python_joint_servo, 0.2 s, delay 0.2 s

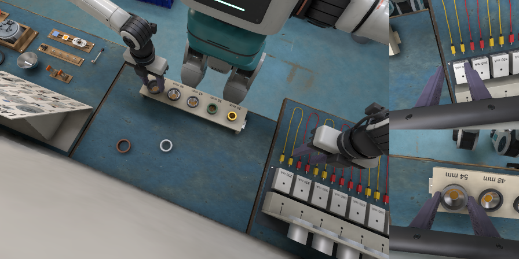R joints 101 49 -110 133 -93 77 -96, 318 -174 64, 0 0 -100, 0 100 0, 57. L joints 122 78 -115 114 -81 94 -145, 381 385 163, 0 0 -100, 1 100 0, 43. Torso joints 335. Base. Camera 600 97 720, -27 -8 -96, -41 91 4
right.servo_j([1.756, 0.850, -1.916, 2.327, -1.624, 1.338, -1.676])
right.gripper.move(0.057)
left.servo_j([2.138, 1.358, -2.000, 1.991, -1.416, 1.640, -2.539])
left.gripper.move(0.043)
torso.move(0.335)
base.move(0.000, 0.000, 0.000)

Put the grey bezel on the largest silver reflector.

right.gripper.move(0.067)
